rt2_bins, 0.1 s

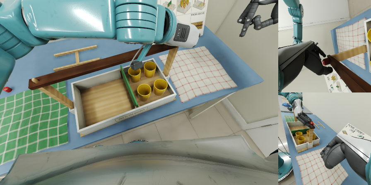R 462 -380 266, -32 27 -91, 65 76 0, 0, tips 21 44 81, 17 48 125, 6 43 74. L 454 -154 263, 78 -20 -59, 24 97 -1, 29, tips 15 -17 124, 15 -77 126, 7 -44 74. Base. Camera 145 -5 492, 47 -4 -88, -8 -100 0

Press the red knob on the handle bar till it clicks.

0 128 128 128 128 128 128 255 128 128 128 128 128 128 128 128 128 128 128 128 128 128 128 177 128 128 128 128 128 128 128 128 128 128 128 128
